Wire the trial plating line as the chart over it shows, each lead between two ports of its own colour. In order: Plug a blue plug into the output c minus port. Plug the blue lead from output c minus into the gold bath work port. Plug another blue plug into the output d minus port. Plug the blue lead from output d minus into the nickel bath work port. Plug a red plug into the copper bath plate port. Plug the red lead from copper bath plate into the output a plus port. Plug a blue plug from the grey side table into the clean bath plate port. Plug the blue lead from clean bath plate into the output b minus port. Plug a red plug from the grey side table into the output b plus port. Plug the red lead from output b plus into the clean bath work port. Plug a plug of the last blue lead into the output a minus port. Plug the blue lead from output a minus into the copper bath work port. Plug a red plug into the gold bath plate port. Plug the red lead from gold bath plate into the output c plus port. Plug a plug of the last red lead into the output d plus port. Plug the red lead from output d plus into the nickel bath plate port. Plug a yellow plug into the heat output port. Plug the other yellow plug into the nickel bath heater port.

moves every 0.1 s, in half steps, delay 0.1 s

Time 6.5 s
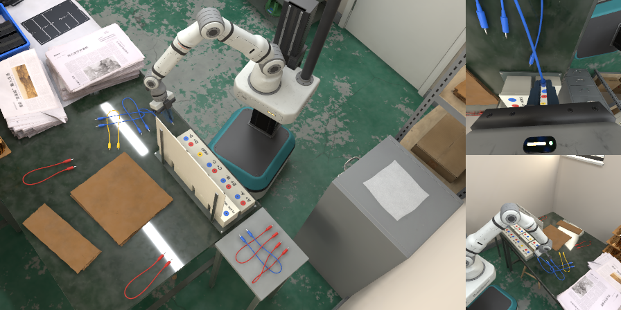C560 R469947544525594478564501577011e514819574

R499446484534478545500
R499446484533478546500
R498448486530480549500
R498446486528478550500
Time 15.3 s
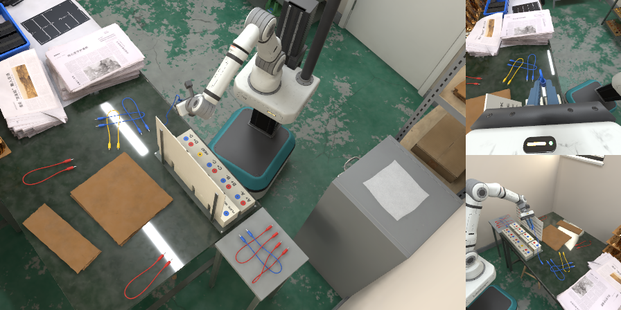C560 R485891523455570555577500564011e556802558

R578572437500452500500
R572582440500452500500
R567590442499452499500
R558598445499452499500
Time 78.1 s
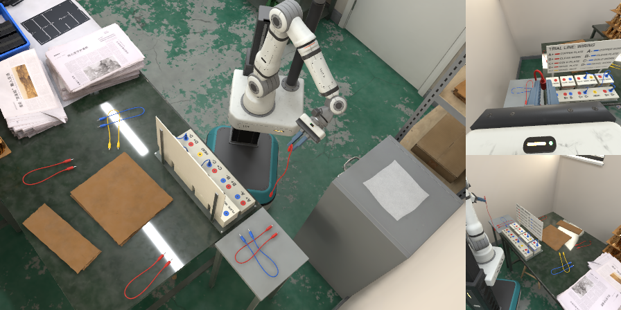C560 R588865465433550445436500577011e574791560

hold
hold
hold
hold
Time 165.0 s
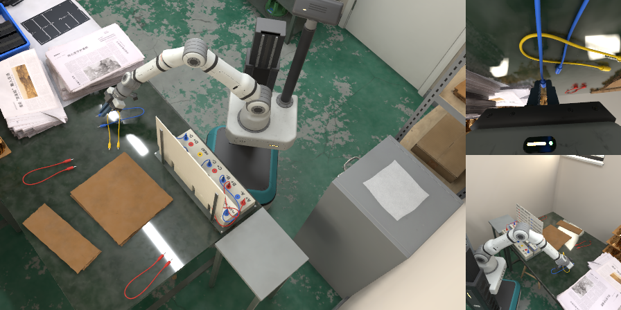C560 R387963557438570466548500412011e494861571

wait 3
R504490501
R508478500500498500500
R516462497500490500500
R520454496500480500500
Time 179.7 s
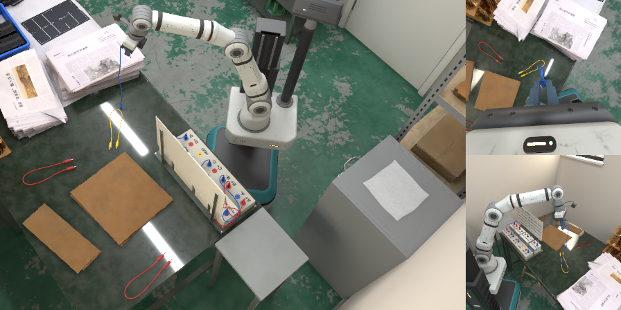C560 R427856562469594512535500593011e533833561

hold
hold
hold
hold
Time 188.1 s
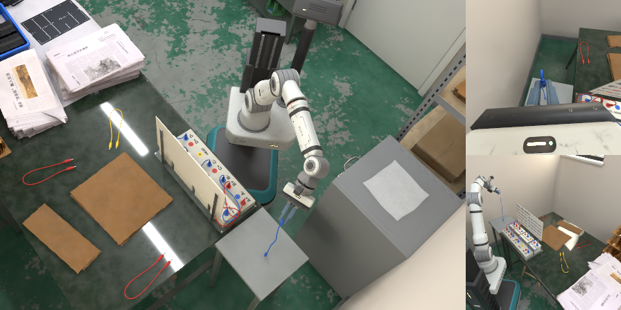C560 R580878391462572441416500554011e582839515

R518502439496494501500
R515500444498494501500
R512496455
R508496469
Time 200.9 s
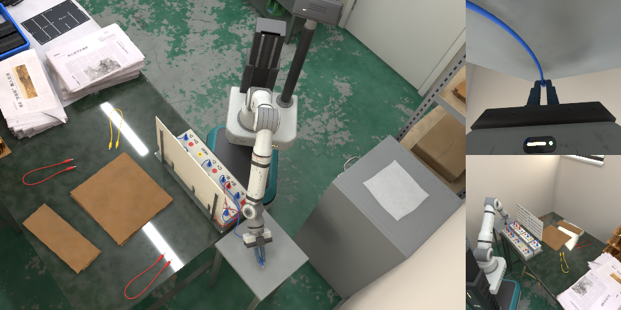C560 R573963384522564426596500529011e565857491

R500500500
hold
R499498504
R496490522502500499500
R491482542504496501500
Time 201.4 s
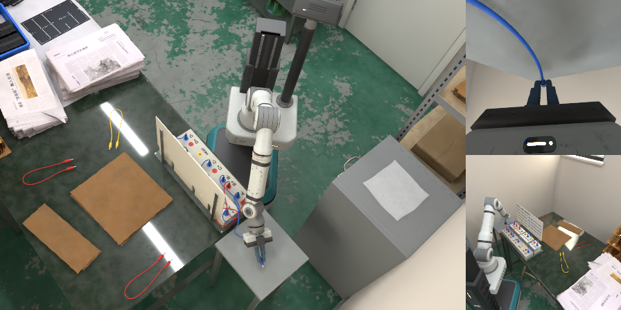C560 R573963385522564426596500529011e565856492

R489472564509488504500
R486470575514480506500
R488472574521474506500
R489476568524470510500
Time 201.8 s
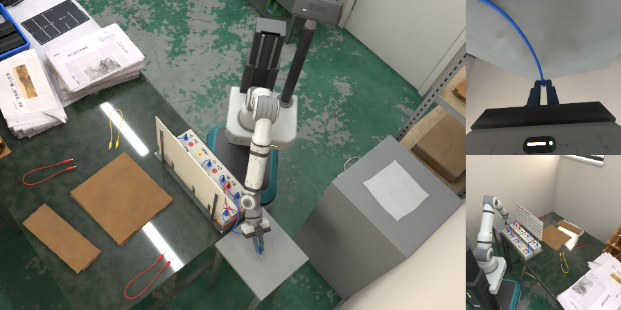C560 R570957398527570433593501538011e563848502

R487476570527464513500
R486472579528460517500
R481468587531456520500
R483466590530454525500
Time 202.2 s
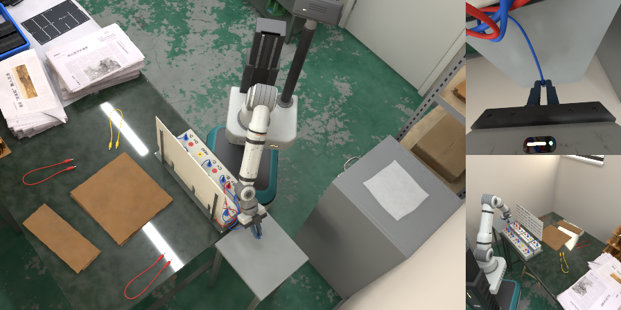C560 R568952412534582454580500560011e561842510

R479466592529452529500
R479464594528452531500
R479464594524452533500
R481464593522452533500
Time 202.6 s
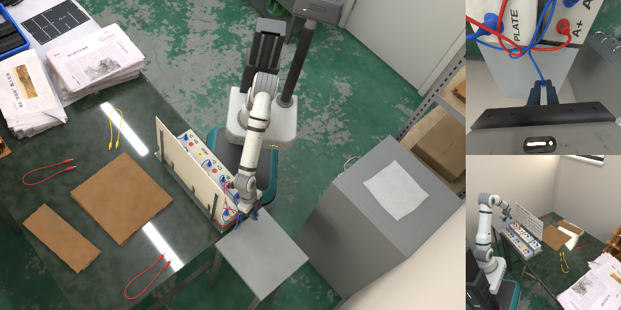C560 R564945431526595482556501583011e563836520

R481464593519452536500
R481464591517452537500
R476462590513452538500
R469462588509450539500
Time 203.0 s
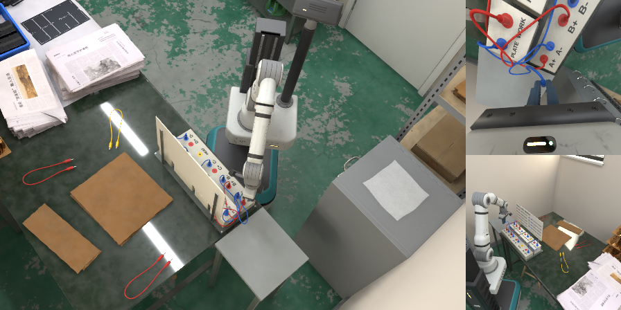C560 R560937450505600498525500597011e567831533

R451468577505450540500
R435472563503452539500
R416480541499452540500
R406486521495452539500
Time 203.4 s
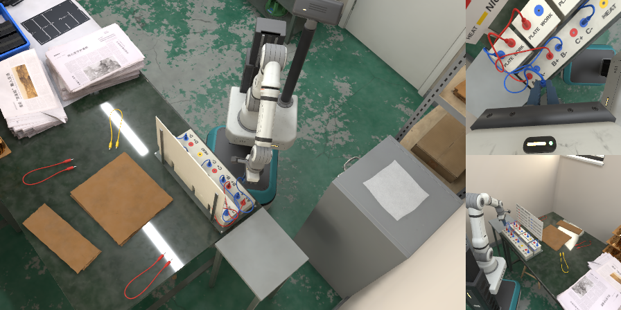C560 R549931464479598498491500600011e569827547

R401494504491452540500
R400498492488452539500
R397500488486452537500
R395504489483452536500
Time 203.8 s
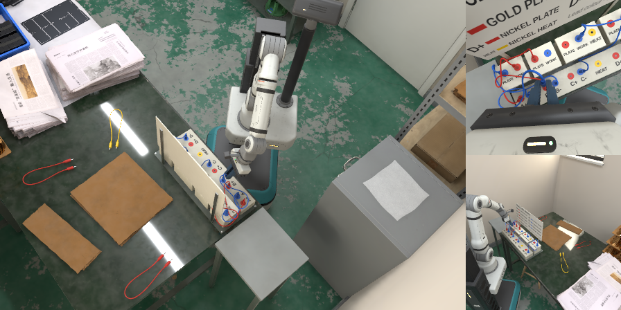C560 R529930464457588480458500591011e568826553

R409522489483460528500
R433542490487472518500
R462552492493484510500
R487546498
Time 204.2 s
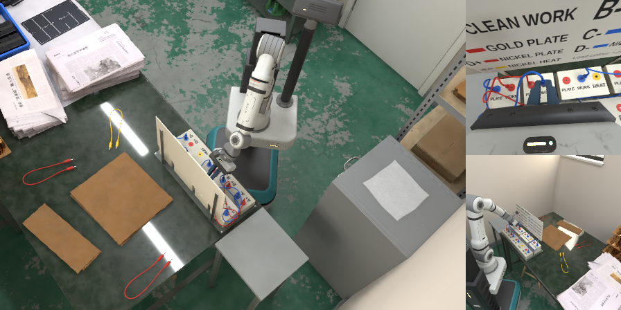C560 R512936462450577461438500578011e565827549

R500530500
hold
hold
hold
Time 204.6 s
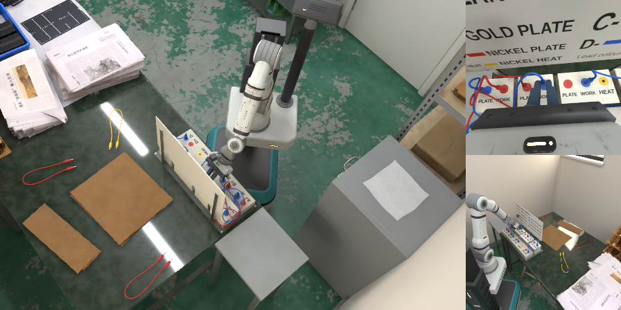C560 R511941462450577459436500577011e563827545

hold
hold
hold
hold
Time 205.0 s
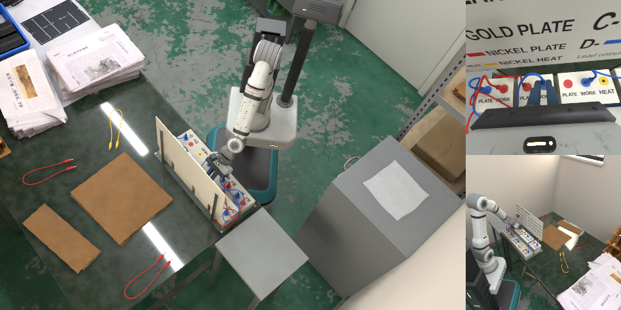C560 R511941462450577459436500577011e563827545

hold
R498508499
R497516497
R497518497
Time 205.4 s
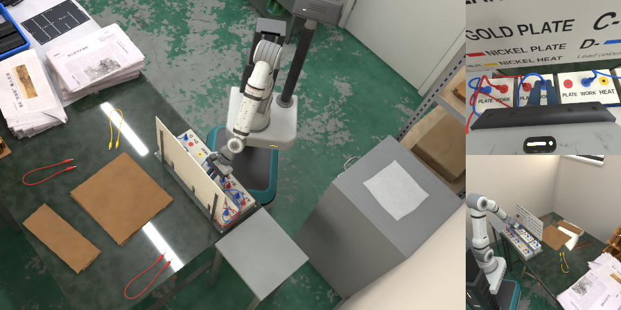C560 R511942462450577459436500577011e563828544

R498514499
R498510501
R500510500
R500510500
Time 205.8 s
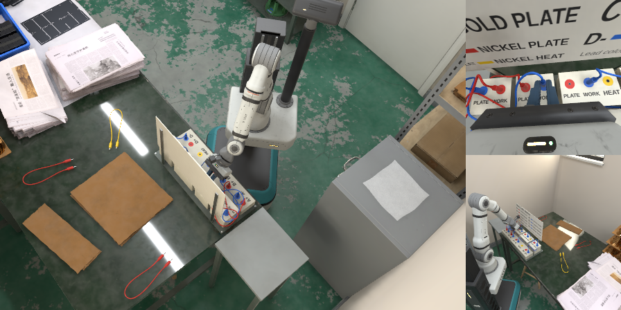C560 R511945462450577459436500577011e562828541

R500512500
R500514500
R500518500
R500520500
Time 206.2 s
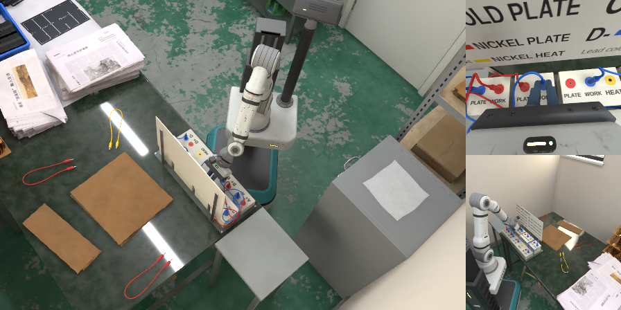C560 R511947462450576459437500577011e561829540

R500522500
R500522500
R500514500
R502506499
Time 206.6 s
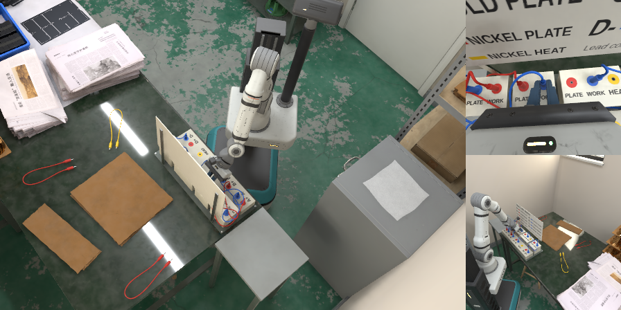C560 R511949462449575459437500577011e560829538

R502502499
R500500500
R500498500
hold
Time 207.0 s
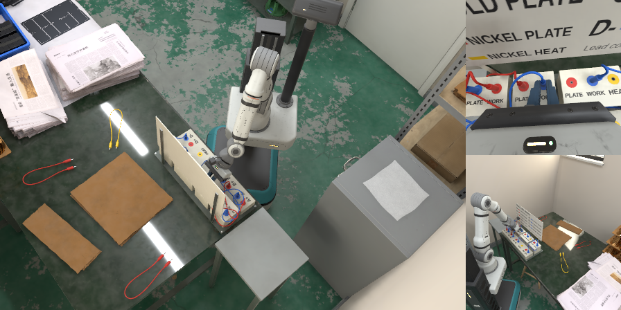C560 R511949462450576459437500577011e561829538

hold
R500498500500500500514
R500496500
R506480505
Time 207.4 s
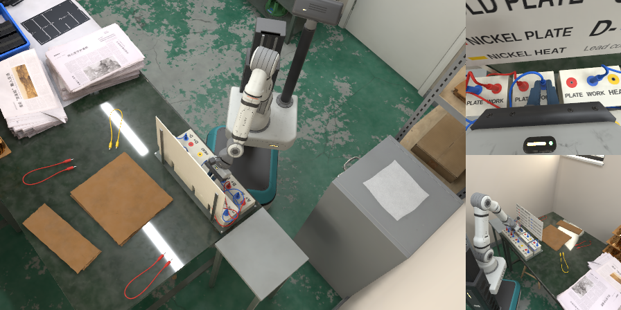C560 R511949462450577459436500577013e561829539

R514458511
R524430518500496500500
R533412522500490500500
R559412518500474500500
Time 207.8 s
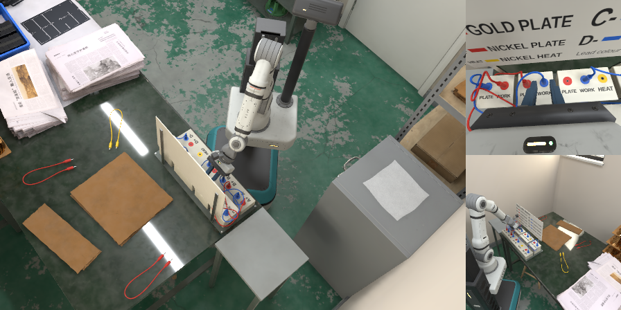C560 R515936465451576458434500575025e566826553

R586426515500458500500
R601446510500450500500
R604458507502448499500
R601468504502450499500
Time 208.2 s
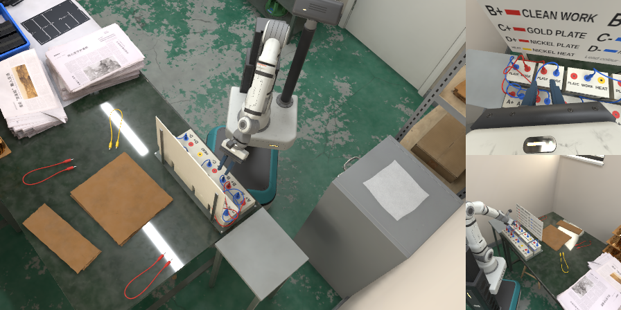C560 R534923468467576445414499551025e573826575

R599470503501450498500
R599472504507450496500
R604472505515450496500
R609476508526448495500
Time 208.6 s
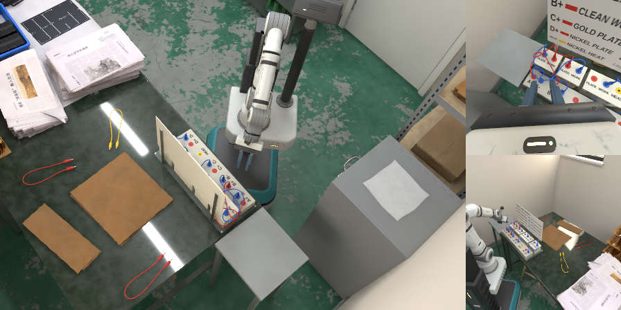C560 R554916469488579440402499520025e574828586

R610482514530448495503
R611494522533448499500
R608504529532448501500
R605514532533446505500
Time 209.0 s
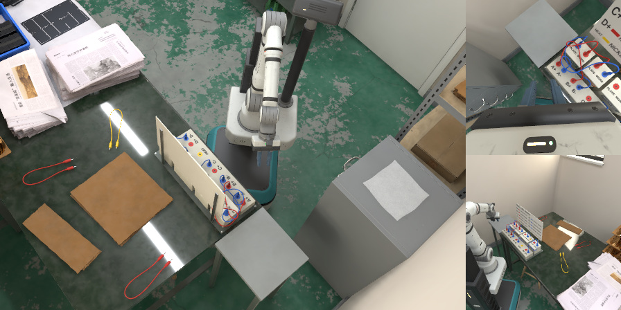C560 R576914473506590457401499483028e570828585

R602522537531448508500
R599530540532452509500
R595530539528458511500
R576526532521470508500
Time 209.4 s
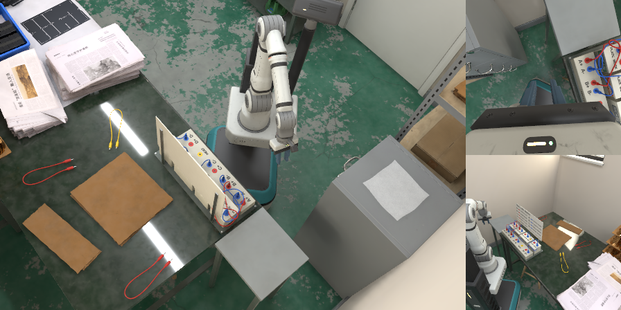C560 R596919481511597480412500452028e567826576

R555518524512486505500
R527510515
hold
R500502500
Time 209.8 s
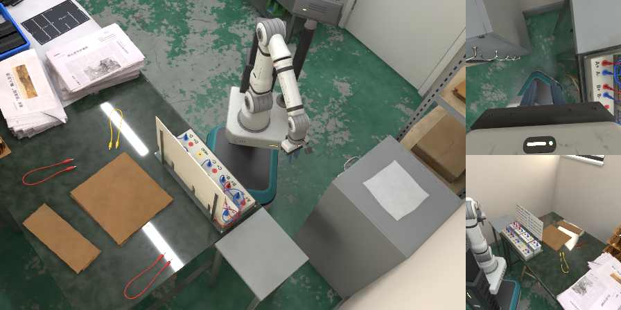C560 R604921484510598485416500446028e567826573

hold
R500500500500498500500
R500496500
R500486500e499492502
R500474500e500478500
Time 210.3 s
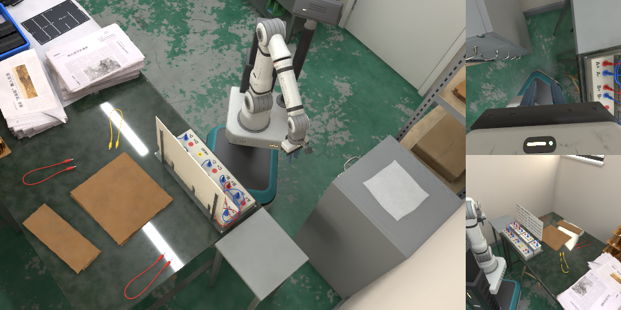C560 R604921484510598485416500446028e567825573

R500464500e500464500
R500456500e500458500
R500448500e499456502
R500446500e499456502
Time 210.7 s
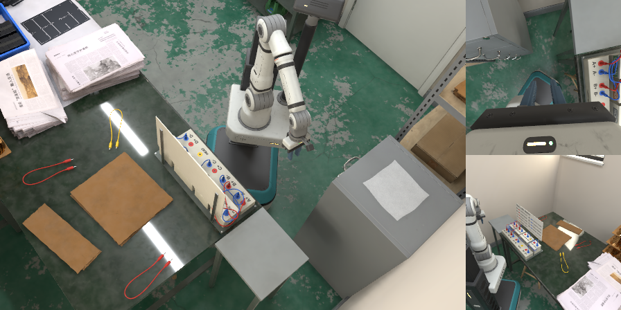C560 R604913484510598485416500446028e567817573

R500450500e500456500
R500452500e500456500
R500456500e499456498
R500458500e499456498
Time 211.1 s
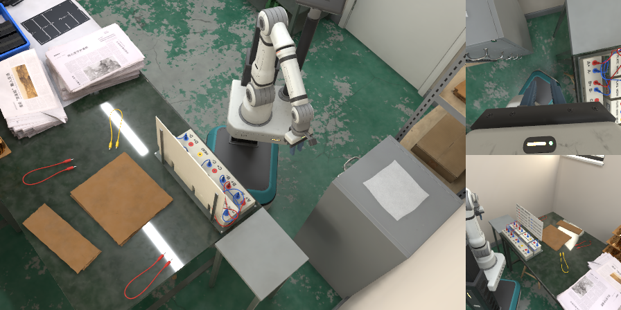C560 R604902484510598485416500446028e567808574

R500458500e500456500
R500456500e500456500
R500454500e500456500
R500458500e501456498
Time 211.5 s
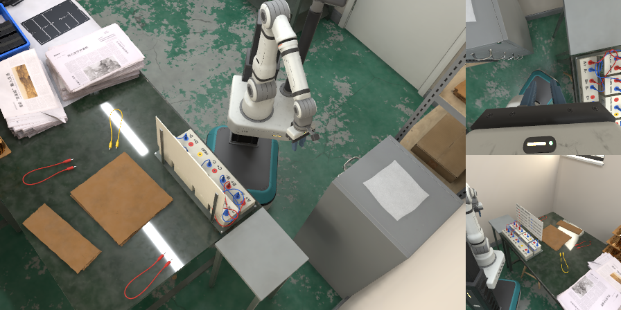C560 R604893484510598485416500446028e567799574

R500458500e499456498
R500456500e500456500
R500454500e500456500
R500454500e500456500
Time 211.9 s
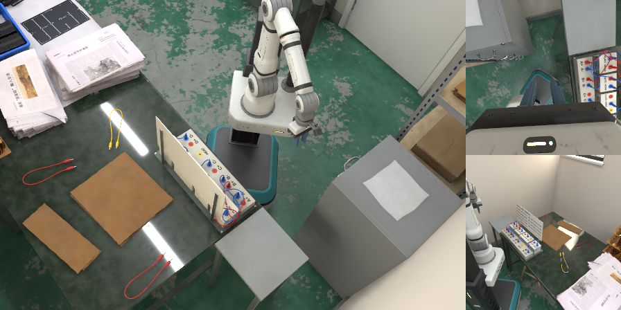C560 R604884484510598485416500446028e567790574

R500456500e500456500
R500456500e500456500
R500458500e500456500
R500456500e500456500
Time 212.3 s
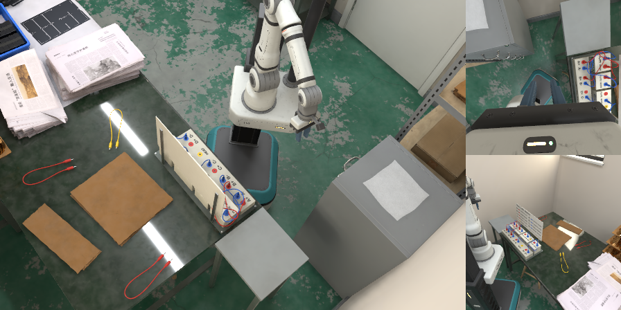C560 R604875484510598485416500446028e567781574

R500458500e500456500
R500458500e499456498
R500466500e501456496
R500474500e503462495
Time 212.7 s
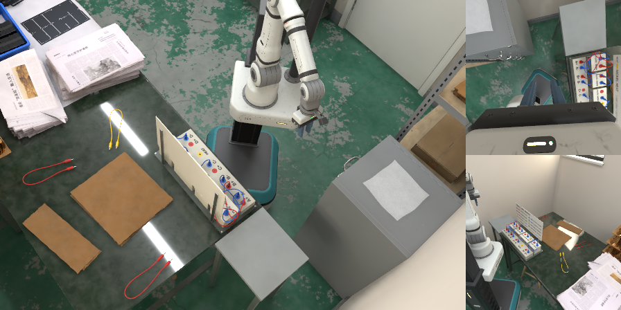C560 R604867484510598485416500446028e567772573

R500486500e501476496
hold
hold
hold
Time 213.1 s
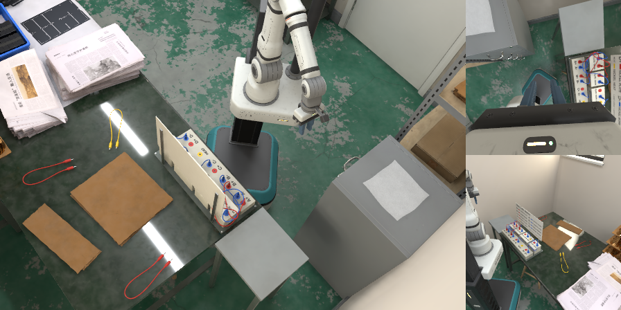C560 R604864484510598485416500446028e567769573

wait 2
B502500495
B504500484
B508500468
R498500499 B511500451
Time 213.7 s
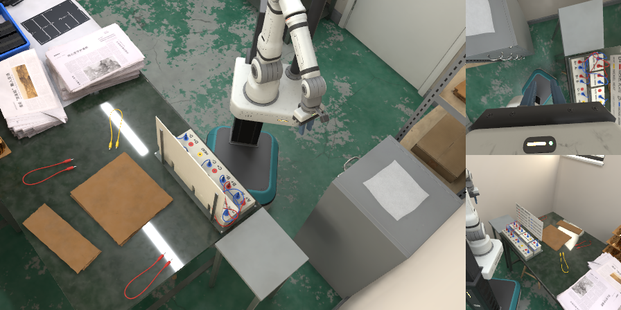C560 R602864483510598485415500447028e567769571

B514499436
R497500499500502500500 B516499421
R497498499 B518499408
B521498398
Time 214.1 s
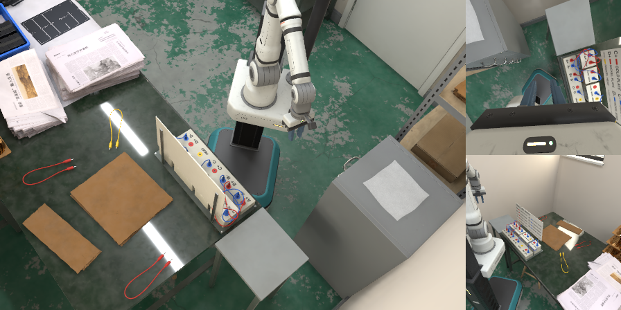C560 R589864474507598484409500458028e565769566

B522498388
B522498382
B521499380
R501500502 B521497381
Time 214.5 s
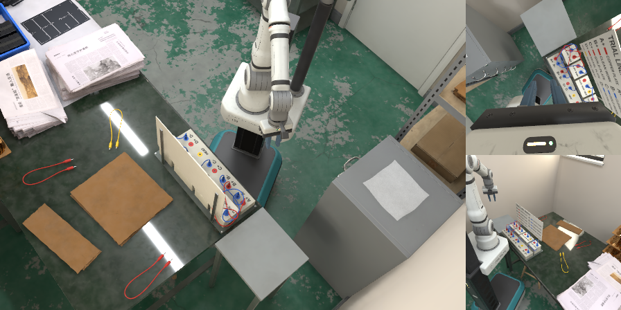C560 R564864464504598483402500478028e560769559

B520495388
B516497400
B513497410
R510498501 B513493432
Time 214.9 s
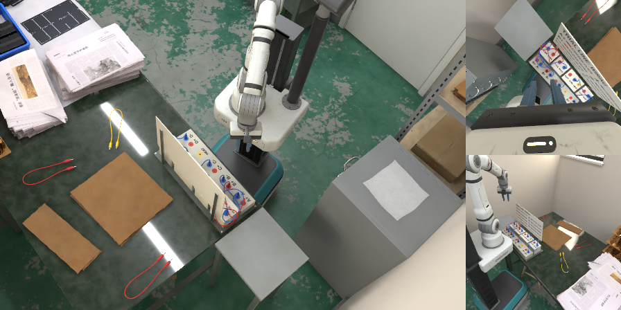C560 R538864460500598482400500502028e556769554

B510492451
B504494467
R514498500
hold
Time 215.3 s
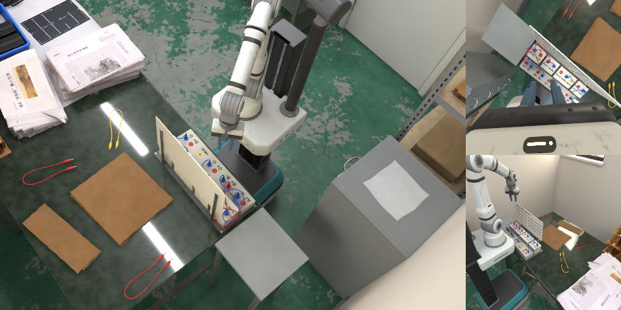C560 R527864460498598483401500512028e554769552

R496500499
hold
hold
R501498503500498500500
